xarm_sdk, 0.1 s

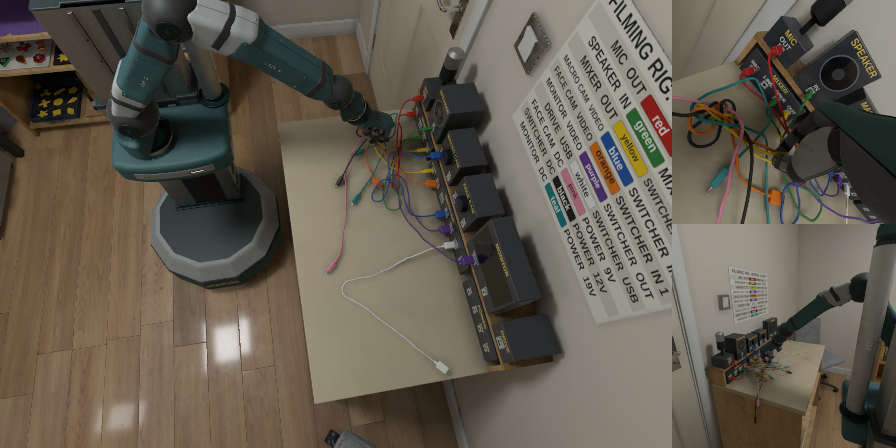R 156 598 91, 14 0 -99, -1 100 0, 0, tips 15 46 121, 17 55 124, 6 45 63. Base. Camera 737 352 996, -37 10 -92, 17 98 4
arm.set_servo_cartesian([156.2, 597.9, 91.1, -180.0, 8.1, -179.2])
arm.set_gripper_position(0)
arm.move_thumb(15.2, 45.5, 121.5)
arm.move_index(17.4, 54.9, 124.2)
arm.move_middle(6.4, 45.3, 62.7)
base.move(0.0, 0.0, 0.0)

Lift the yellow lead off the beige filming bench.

arm.set_servo_cartesian([156.2, 597.8, 91.4, -180.0, 8.1, -179.2])
arm.move_thumb(16.8, 54.8, 117.4)
arm.move_index(18.3, 41.0, 118.1)
arm.move_middle(6.3, 45.3, 63.4)
